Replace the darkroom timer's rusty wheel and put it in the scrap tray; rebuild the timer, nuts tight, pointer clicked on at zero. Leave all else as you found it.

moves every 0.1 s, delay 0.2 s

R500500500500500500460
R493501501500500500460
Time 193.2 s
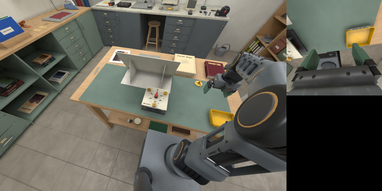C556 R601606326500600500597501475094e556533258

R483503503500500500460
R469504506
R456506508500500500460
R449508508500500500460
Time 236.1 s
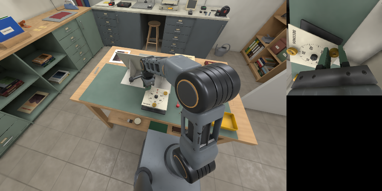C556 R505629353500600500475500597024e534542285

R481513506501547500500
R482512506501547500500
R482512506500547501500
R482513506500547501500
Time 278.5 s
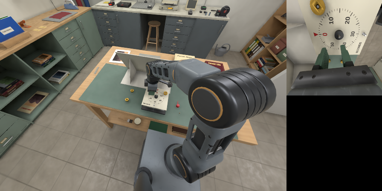C555 R520626343499600500474500403036e543536272

R544503501500529499500
R531509501500519499500
R516513501500511499500
R505510501
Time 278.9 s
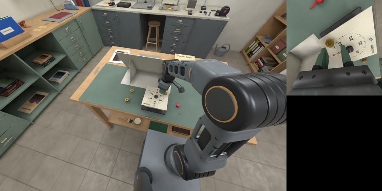C555 R538626344500600500435500424036e547535271

R501504500500501500500
hold
hold
R500506501
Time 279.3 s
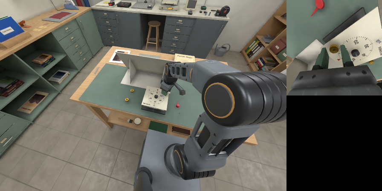C555 R540629344500600500432500427036e547535272

R500511500
R500512500
R500509500500500500483
R500505500
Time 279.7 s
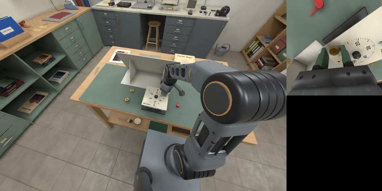C556 R540632344500600500432500427036e547536274

hold
hold
hold
hold
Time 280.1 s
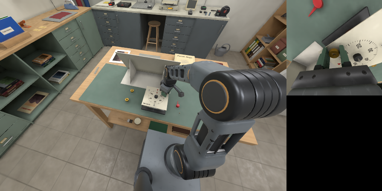C556 R540634344500600500432500427025e547536275

R500500499500496500500
R500500499500478500500
R500500500500457500500
R500500500499446500500
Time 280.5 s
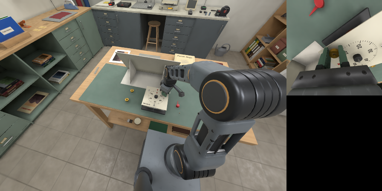C556 R540634344500600500442500418024e547536274

R500500500499445500500
R499500500499445500500
R499500500499445500500
R499500499499445500500
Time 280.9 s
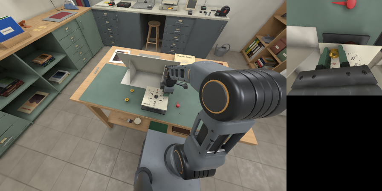C556 R540634344500600500518500402024e547536275

R500500499499445500500
R500500499499445500500
R500500499499444500500
R500500499499445500500
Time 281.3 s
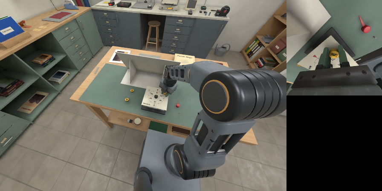C556 R540634344500600500584500445024e547536274

R500500499499445500500
R500500499499445499500
R500500499499445499500
R500500499499445500500
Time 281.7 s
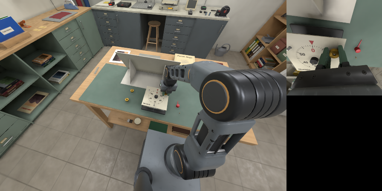C556 R540634344500600500597500524024e547536274

R500500499499445500500
R500500499500445500500
R500500499500445500500
R500500499500445500500
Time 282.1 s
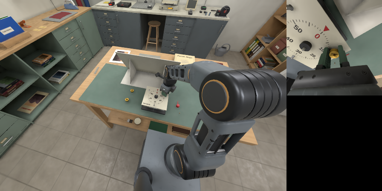C556 R540634344500600500550500587024e547536274

R500500499500445500500
R500500499500445500500
R500500500500444500500
R500500500500445499500
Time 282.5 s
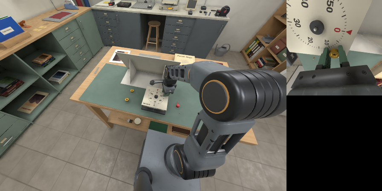C556 R540634344500600500471500596024e547536274

R500500500500449499510
R500500500500467500500
R500500500499487500500
hold
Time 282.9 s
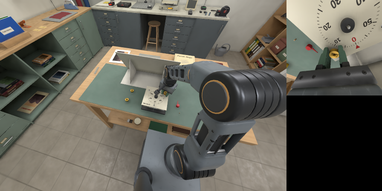C556 R540634344500600500417500556024e547536274

R500500500500500500500
hold
hold
hold
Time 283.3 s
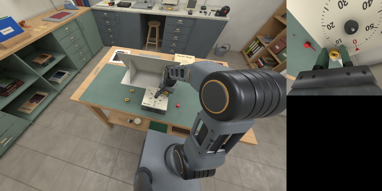C556 R540634344500600500416500554034e547536274

hold
R500500500500523500500
R500500500500546500500
R500500500500556500500
R501500500500557500500
R501500500500557500500
